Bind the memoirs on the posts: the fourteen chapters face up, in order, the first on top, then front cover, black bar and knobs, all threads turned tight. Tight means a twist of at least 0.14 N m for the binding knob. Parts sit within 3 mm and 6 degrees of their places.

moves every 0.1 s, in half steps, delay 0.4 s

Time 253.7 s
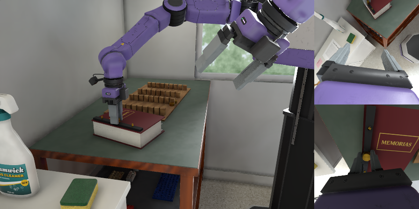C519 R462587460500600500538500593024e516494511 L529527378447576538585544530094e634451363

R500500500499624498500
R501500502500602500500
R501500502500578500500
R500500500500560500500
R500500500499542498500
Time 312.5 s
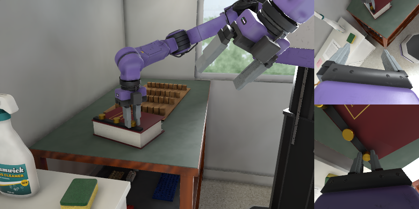C519 R477586451500600500589500545024e522524521 L529527378447576538585544530094e634451363

R500500500500542500510
R500500500500466500500
R502500499500406500500
R500500500500368500500
R500498500500354500500
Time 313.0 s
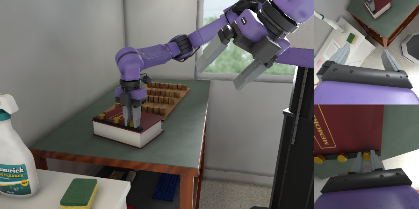C519 R477586451500600500588500453026e524529520 L529527378447576538585544530094e634451363

R500500500500352500500
R500500500500352500500e491480504
R501500502500354500500
R502498499500354500500
R502498499500354500500
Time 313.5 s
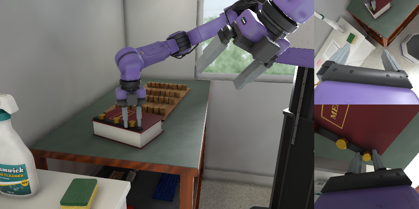C519 R477586451500600500596500527034e523526521 L529527378447576538585544530094e634451363

R500498500500352500500
R498500501500352500500e496482500
R498500501500352500500
R500500500500354500500
R500500500500354500500
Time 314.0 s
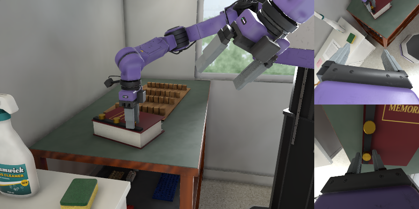C519 R477586451500600500518500598034e521521522 L529527378447576538585544530094e634451363

R502500499500352500500e496484500
R502500499500352500500
R502500499500352500500
R500498500500354500500
R500498500500354500500e495484498
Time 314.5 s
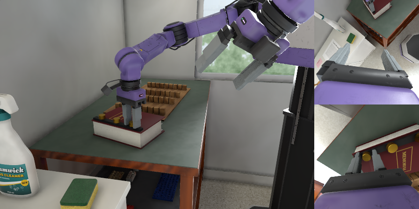C519 R477586451499600500419499559034e519516522 L529527378447576538585544530094e634451363

R501498502502354499500
R501500502500352500500
R498500501500352500500
R500500500499352498500e498490496
R500498500502362499500
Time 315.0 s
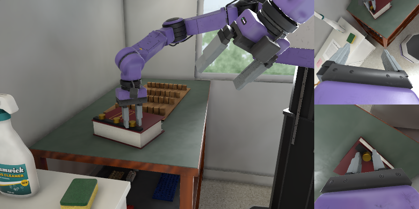C519 R477586451499600500411499454034e518512521 L529527378447576538585544530094e634451363

R500500500502402499500
R500500500
hold
hold
hold
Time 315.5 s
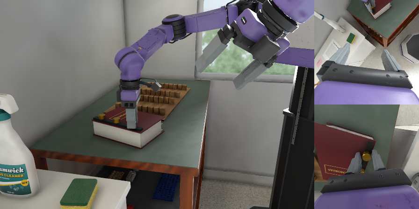C519 R477586451500600500500500400034e518509521 L529527378447576538585544530094e634451363

R500500500500550500466
R500500500500600500500
R500500500500636500500
R500500500500644500500e504520504
R500500500500646500500
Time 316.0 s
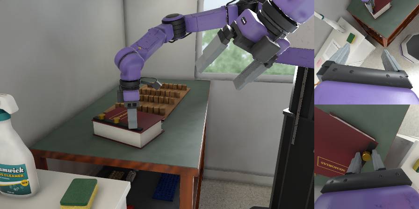C519 R477586451500600500512500401034e518508520 L529527378447576538585544530094e634451363

R500500500500648500500
R500500500500648500500
R500500500501648502500
R500500500501648502500e506522504
R500500500501648502500
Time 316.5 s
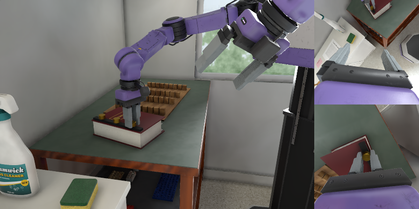C519 R477586451500600500430500428024e518511521 L529527378447576538585544530094e634451363

R500500500500648500500
R500500500500646500500
R500500500500646500500
R500500500501648502500
R500500500501648502500e507524501
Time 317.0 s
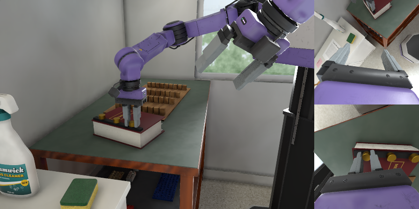C519 R477586451500600500409500542024e519515521 L529527378447576538585544530094e634451363

R500500500500648500500
R500500500500648500500
R500500500500648500500
R500500500500646500500
R500500500500646500500e512528496
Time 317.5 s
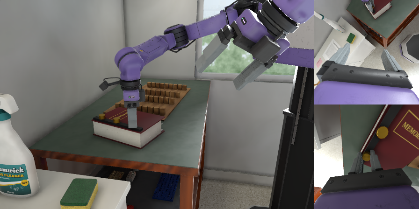C519 R477587451500600500498500600024e520519522 L529527378447576538585544530094e634451363

R500500500500646500500
R500500500500648500500
R500500500500648500500
R500500500500640500500
R500500500500598500500
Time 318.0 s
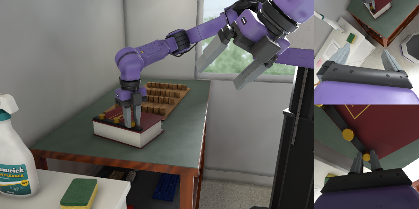C519 R477587451500600500589500546024e522524521 L529527378447576538585544530094e634451363

R500500500500542500510
R500500500500468500500
R502500499500412500500
R500500500500376500500
R502500499500364500500e491480504
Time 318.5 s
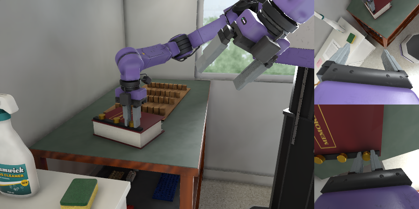C519 R477587451500600500588500453025e524529520 L529527378447576538585544530094e634451363

R500500500500362500500
R501500502500362500500
R501498502500364500500
R500498500500364500500
R500500500500362500500e494484501
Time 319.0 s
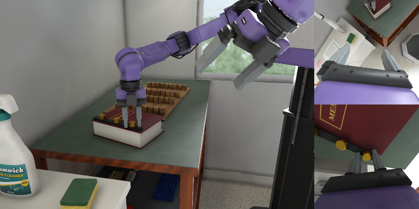C519 R477587451500600500597500522034e523526521 L529527378447576538585544530094e634451363

R500500500500362500500
R500500500500362500500
R500498500500364500500
R500498500500364500500
R500500500500362500500e496484500
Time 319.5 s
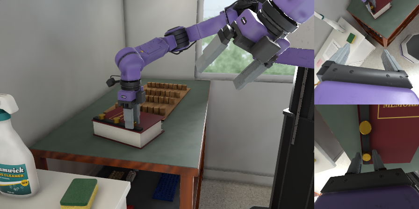C519 R477587451500600500530500596034e521521522 L529527378447576538585544530094e634451363

R500500500500362500500
R500500500500362500500
R500500500500362500500
R500500500500362500500e497488499
R500500500500362500500
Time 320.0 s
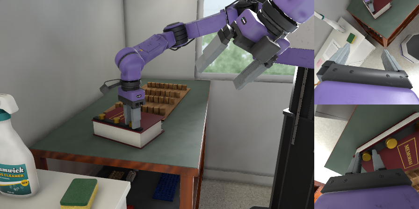C519 R477587451499600500432500574034e519517522 L529527378447576538585544530094e634451363

R500498500500364500500
R500498500502364499500
R500500500502362499500
R502500499502362499500
R502500499499370498500e497490499
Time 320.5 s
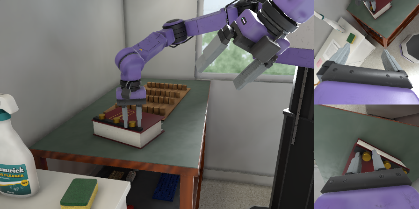C519 R477587451499600500402499478034e519513522 L529527378447576538585544530094e634451363

R500498500499410498500
R501500502500454500500
R501498502500486500500
hold
R500500500
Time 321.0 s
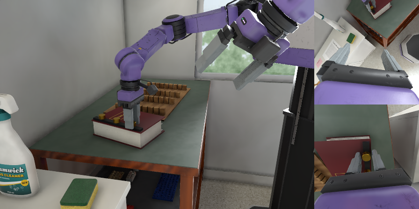C519 R477587451500600500467500406034e518509521 L529527377447576538585544530094e634451363

R500500500500508500466
R500500500500550500500
R500500500500596500500
R500500500500630500500e504514503
R500500500500640500500
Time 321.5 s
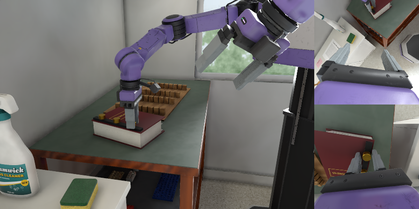C519 R477587451500600500478500402034e518509521 L529527378447576538585544530094e634451363

R500500500500644500500
R500500500500644500500e505520502
R500500500500644500500
R501500502500644500500
R501500502500644500500
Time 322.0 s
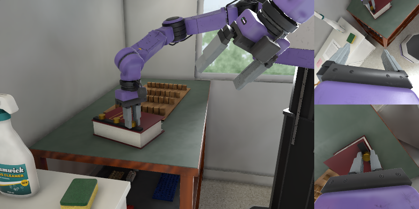C519 R477587451500600500416500446024e518511521 L529527377447576538585544530094e634451363

R501500502500644500500e506522504
R501500502500644500500
R503500501500644500500
R503500501500644500500
R502500499500644500500
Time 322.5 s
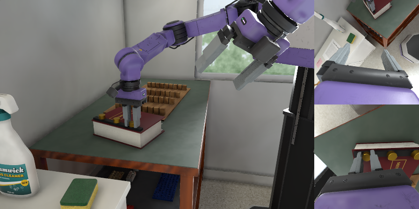C519 R477587451500600500413500549024e519515522 L529527377447576538585544530094e634451363

R502500499502644499500
R502500499500644500500e507524496
R502500499500644500500
R502500499500644500500
R502500499500644500500
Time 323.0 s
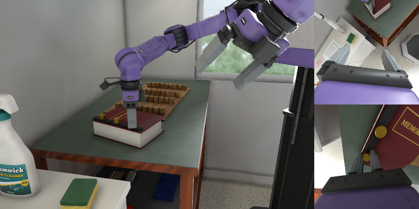C519 R476587451500600500504500600024e520519522 L529527378447576538585544530094e634451363

R502500499500640500500e511526495
R502500499500624500500
R501500502500602500500
R501500502500576500500
R501500502500558500500
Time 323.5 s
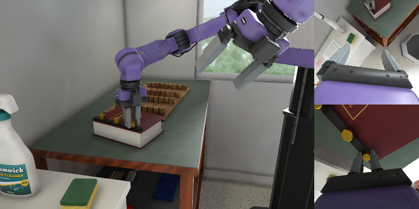C519 R477587451499600500590500543025e522524521 L529527378447576538585544530094e634451363

R500500500500542500500
R500500500500528500500
R500500500500518500500
R500500500500514500500
hold
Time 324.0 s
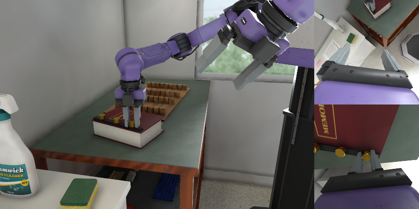C519 R477587451500600500598500482025e523527521 L529527378447576538585544530094e634451363

hold
hold
R500500500500474500510
R500500500500452500500
R500500500500454500500
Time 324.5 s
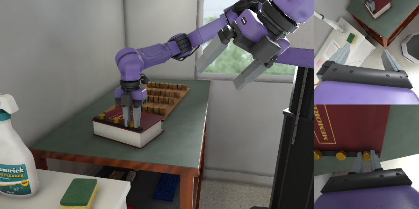C519 R477587451500600500594500467025e524528520 L529527378447576538585544530094e634451363

R500500500500476500466
R500498500500508500500
R500498500500530500500
R500498500500554500500
R500500500500566500500
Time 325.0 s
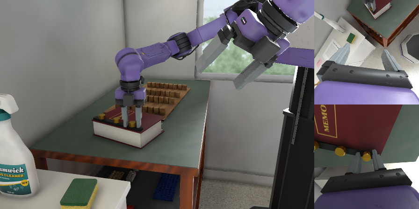C519 R477587451500600500599500488031e523527521 L529527378447576538585544530094e634451363

R500500500500566500500
R501500502500556500500
R501500502500542500500
R500500500500528500500
R500500500500520500500e505510497
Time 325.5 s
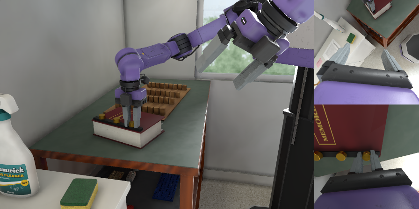C519 R477587451500600500591500459025e524528520 L529527378447576538585544530094e634451363

R500500500500514500500
R500500500500510500500
hold
hold
hold
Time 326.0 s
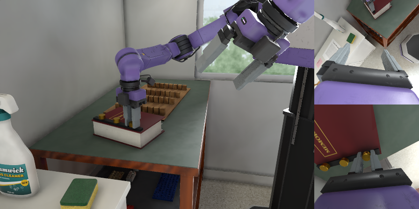C519 R477587451500600500578500437025e524529520 L529527378447576538585544530094e634451363

R500500500500502500516
hold
hold
hold
R502488499
R502470499
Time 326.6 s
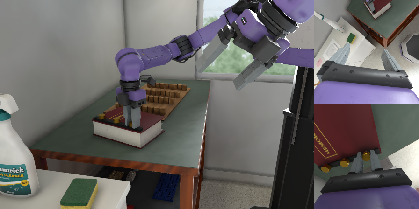C519 R477587451500600500576500435024e525530520 L529527378447576538585544530094e634451363

R507446501
R517426503
R537416506
R558414509
R580420512
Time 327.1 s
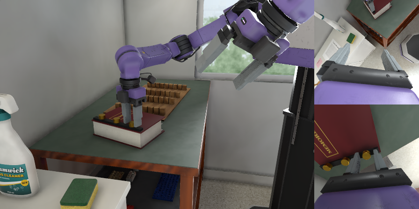C519 R477584451500600500575500434040e524529520 L529527378447576538585544530094e634451363

R592424514
R594430514
R584438512
R567452509
R548468507
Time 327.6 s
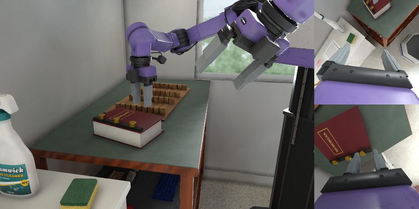C519 R488566452499600500575501434040e523523527 L529527378447576538585544530094e634451363

R529482504
hold
R503496501
hold
hold
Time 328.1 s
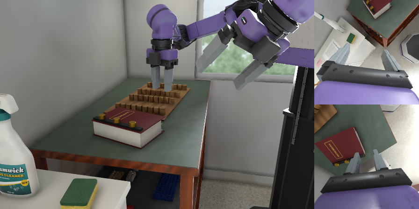C519 R503555455499600500575500434040e523519534 L529527378447576538585544530094e634451363

hold
hold
hold
hold
hold
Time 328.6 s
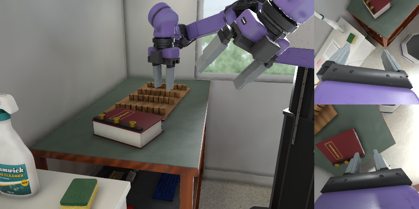C519 R504554455500600500575500434040e523519534 L529527378447576538585544530094e634451363

hold
hold
hold
hold
